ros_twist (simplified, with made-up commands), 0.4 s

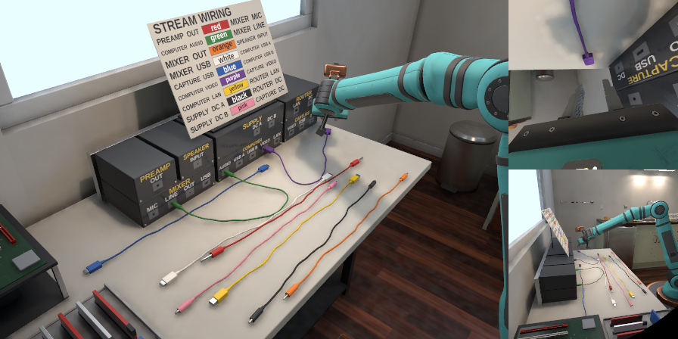R 839 -425 74, 39 -66 -64, 87 50 0, 35. Camera 201 656 677, 56 -62 -56, -74 -67 0

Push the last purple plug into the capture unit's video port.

twist: {linear: {x: 0.015, y: -0.029, z: -0.099}, angular: {x: 0.00, y: 0.01, z: -0.10}}
gripper: {position: 0.035}
